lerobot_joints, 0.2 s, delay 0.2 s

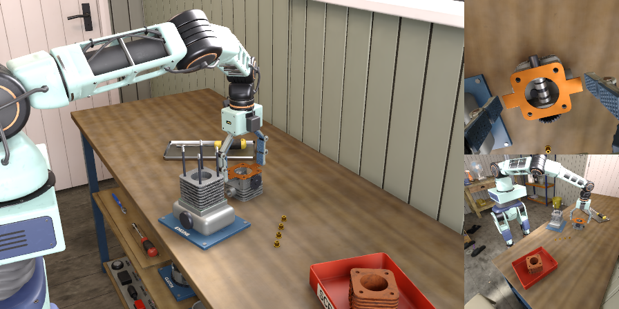R joints -9 81 51 57 -59 64 -55, 583 337 67, 0 0 -100, 93 36 0, 129. Torso joints 454. Base. Camera 97 -823 680, 33 85 -41, 93 -38 -3
{"j1.pos": -9.4, "j2.pos": 81.2, "j3.pos": 51.4, "j4.pos": 57.1, "j5.pos": -58.7, "j6.pos": 64.4, "j7.pos": -55.3, "grip.pos": 93, "t1.pos": 453.6, "forward.pos": 0.0, "left.pos": 0.0, "turn_left.pos": 0.0}

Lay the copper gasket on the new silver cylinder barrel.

{"j1.pos": -9.4, "j2.pos": 81.2, "j3.pos": 51.4, "j4.pos": 57.0, "j5.pos": -58.7, "j6.pos": 64.4, "j7.pos": -55.4, "grip.pos": 81, "t1.pos": 453.6, "forward.pos": 0.0, "left.pos": 0.0, "turn_left.pos": 0.0}
